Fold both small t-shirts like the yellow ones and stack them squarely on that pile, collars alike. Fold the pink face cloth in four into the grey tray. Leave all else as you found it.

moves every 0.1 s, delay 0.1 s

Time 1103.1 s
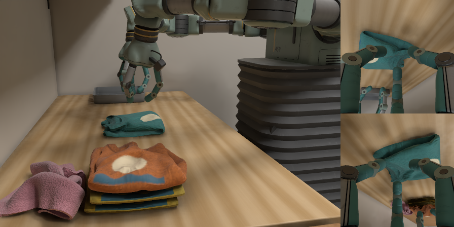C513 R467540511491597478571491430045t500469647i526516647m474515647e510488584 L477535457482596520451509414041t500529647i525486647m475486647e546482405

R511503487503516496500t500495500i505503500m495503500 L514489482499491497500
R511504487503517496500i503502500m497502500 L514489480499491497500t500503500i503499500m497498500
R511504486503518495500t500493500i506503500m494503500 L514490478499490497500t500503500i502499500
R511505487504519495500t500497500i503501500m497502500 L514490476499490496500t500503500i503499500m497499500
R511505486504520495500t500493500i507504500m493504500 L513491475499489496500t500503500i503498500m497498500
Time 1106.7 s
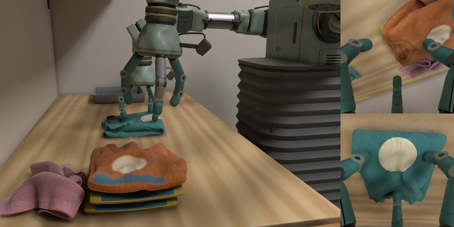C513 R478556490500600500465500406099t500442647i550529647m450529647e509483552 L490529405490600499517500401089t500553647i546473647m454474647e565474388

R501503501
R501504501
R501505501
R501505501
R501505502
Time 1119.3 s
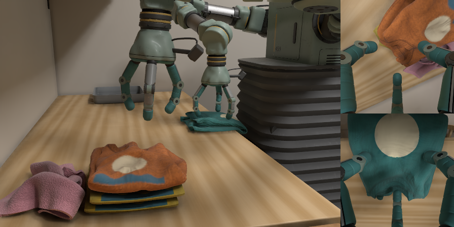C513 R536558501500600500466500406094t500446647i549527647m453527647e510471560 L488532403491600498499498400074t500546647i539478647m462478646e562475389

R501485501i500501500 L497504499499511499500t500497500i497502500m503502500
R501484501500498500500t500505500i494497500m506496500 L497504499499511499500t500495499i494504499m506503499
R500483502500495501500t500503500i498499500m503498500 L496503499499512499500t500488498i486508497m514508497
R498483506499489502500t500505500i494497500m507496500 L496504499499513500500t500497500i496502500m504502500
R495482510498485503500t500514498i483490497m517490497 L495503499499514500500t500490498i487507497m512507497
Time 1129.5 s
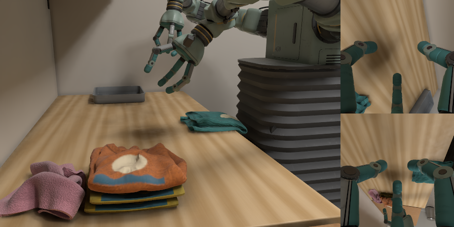C513 R497512553483596476590505457039t500473646i524514646m476514646e534472630 L493527469430570486434429475075t500546646i539477647m461477646e546468409

L507502536495503510500m498499500e483442575
L507502534495503509500t500503500i503499500m498499500e489444583
L507502531495503509500t500502500m498499500e494453585
L507502529495502508500t500502500i503499500m497499500e498465584
L507502528496502508500m498499500e501476579
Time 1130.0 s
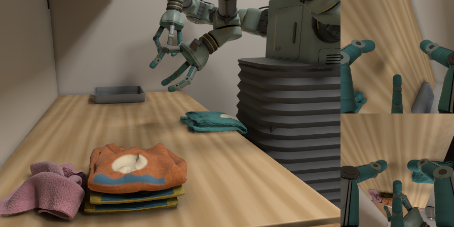C513 R497512554483596476590505457039t500473646i524514646m476514646e534472630 L495528484420558485445418483082t500549646i542476647m458476646e540446440

L506502527496502508500t500502500i502498500m498499500e503486574
L506503527496503508500t500502500e504494566
L506503526496502507500t500503500i502499500m498499500e504500559
L506504525496502507500t500502500m498499500e503505552
L505503522497502506500e503507543
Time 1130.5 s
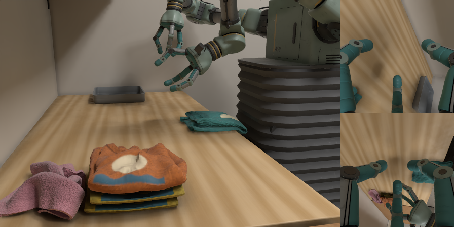C513 R497512553483596476590505457039t500473646i524514646m476514646e534472630 L497530496413547484454412490088t500552646i545474647m455474646e541439471

L504502515
hold
hold
hold
hold
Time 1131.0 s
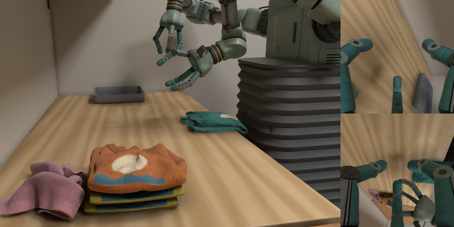C513 R497512553483596476590505457039t500473646i524514646m476514646e534472630 L498530501411543485458410493089t500553646i545474647m454474646e543441483

hold
hold
hold
L501499498
hold
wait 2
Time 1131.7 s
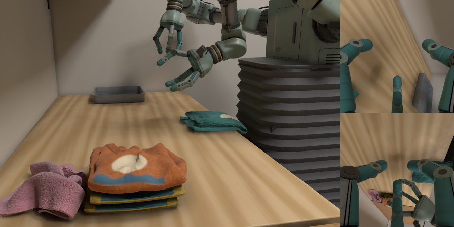C513 R497512553483596476590505457039t500473646i524514646m476514646e534472630 L498530500411543485457410493089t500553646i545474647m454474646e543441482

hold
B497500500
B489501500
B476503500
B463504500
B452505500
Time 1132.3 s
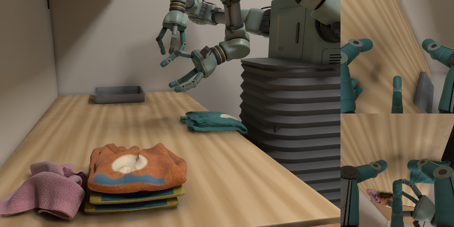C513 R502513554484596476590505457039t500473646i524514646m476514646e539472630 L503531501411544485457410493089t500553646i545474647m454474646e547441483

B443506501
B437507501
B434508500
B433508500
B434507500
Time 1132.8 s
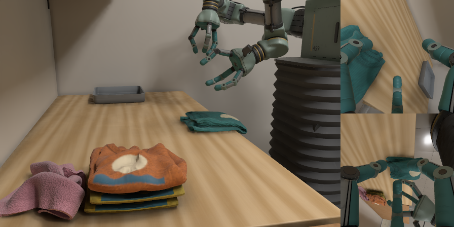C513 R535512556483596476590505457039t500473646i524514646m476514646e568472632 L535530503411543485458410493089t500553646i545474647m454474646e576440485

B439506501
B446506500
B455505500
B466504500
B479502500
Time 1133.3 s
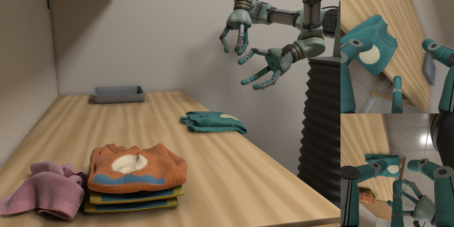C513 R563512558483596476590506457039t500473646i524514646m476514646e597472634 L564530505411543485458410493089t500553646i545474647m454474646e606441486

hold
hold
hold
hold
hold
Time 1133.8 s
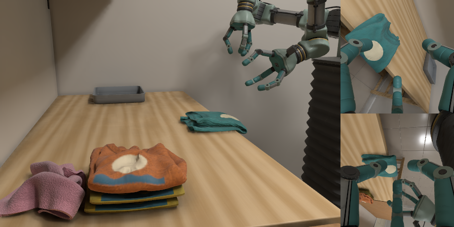C513 R565513558483596476590505457039t500473646i524514646m476514646e602472634 L566531505411544485457410493089t500553646i545474647m454474646e611441486

hold
hold
hold
hold
hold
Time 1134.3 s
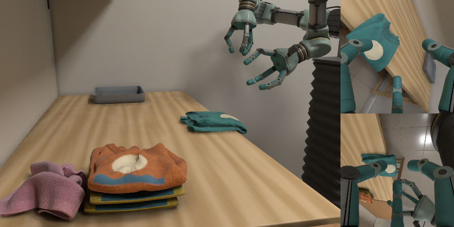C513 R566512558483596476590505457039t500473646i524514646m476514646e603472634 L567530505411543485457410493089t500553646i545474647m454474646e611441487

hold
hold
R502500499 L501500499
R501505499e499508499 L501505499e499508499
R501513499e499515499 L501513499e499515499
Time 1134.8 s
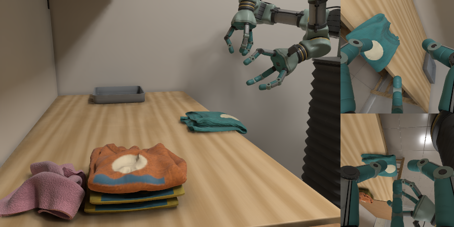C513 R566512558483596476590505457039t500473646i524514646m476514646e603472634 L567531505411543485457410493089t500553646i545474647m454474646e611441487

R501521499e499523500 L501521500e499524499
R501527500e499529500 L501528500e498530500
R501531500e499532500 L501532500e497534501
R501530500e499531500 L501530499e498532500
R501529499e499530500 L501529499e498531500
